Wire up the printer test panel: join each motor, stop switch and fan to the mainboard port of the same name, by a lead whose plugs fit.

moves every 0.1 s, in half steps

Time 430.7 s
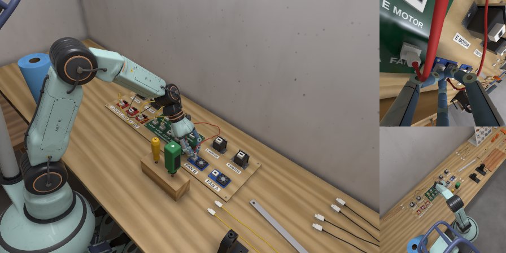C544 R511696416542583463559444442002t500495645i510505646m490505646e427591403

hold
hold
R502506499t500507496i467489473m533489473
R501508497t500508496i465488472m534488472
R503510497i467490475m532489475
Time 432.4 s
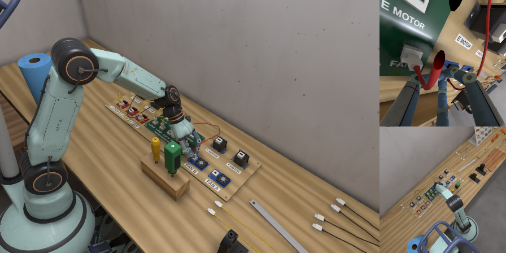C544 R511698416542583463559444441001t500495645i510504646m491505645e427592403

R505496496
R503496497
hold
hold
R500500500
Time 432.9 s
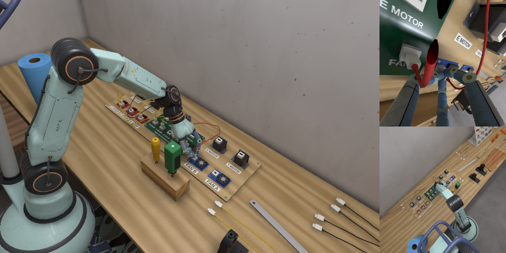C544 R512698415541583463559445441001t500495645i510504646m491504645e427591403

hold
hold
Rt500506498i466491474
R500500500
Rm533491474
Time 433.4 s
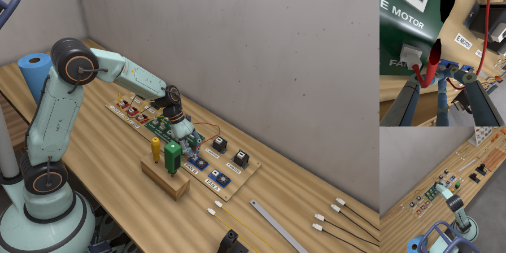C544 R511698416541583463559445441001t500495645i510504646m491504645e427591403

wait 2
Rt500504498i474492482m525492483
R502498499t500501499i492498496m508498496
Rt500499500i501501500m499501500
R501498497t500497500i503502500m497502500
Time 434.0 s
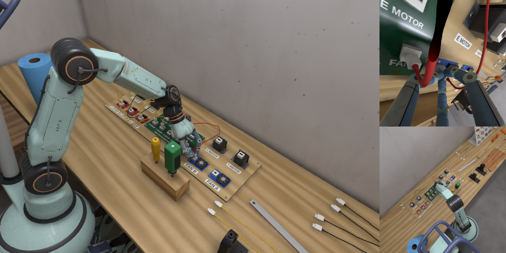C544 R511698416541583463559445441005t500494645i512504646m489505646e427591403

Rt500493500i504503500m496503500
Rt500485501i508507500m491507500
R502500499t500484501i508507500m493506501
Rt500491501i504504501m496503501
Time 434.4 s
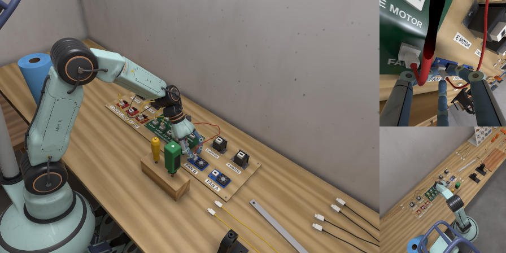C544 R512697415541583463559445441027t500479646i519510646m482510646e427591403

Rt500498501
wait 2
Ri499500500
R498502501
hold
